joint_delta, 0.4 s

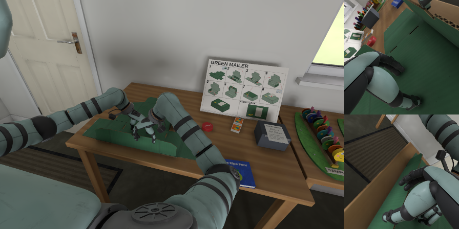R joints 62 34 -33 100 109 -104 3, 497 -46 840, 0 -5 -100, 1 100 -5, 58, tips 13 4 105, 18 74 105, 2 74 105. L joints 69 25 -36 66 99 -85 -19, 608 27 774, 0 -1 -100, -19 98 -1, 56, tips 14 -5 104, 17 -73 105, 4 -73 105. Torso joints 155. Base. Camera 42 -263 1323, 79 19 -58, 26 -97 3

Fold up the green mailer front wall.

R521461507375475514408501t500500500i499501499m498500500 L493496500490493509486501t498499500i500500501m500499500 T499
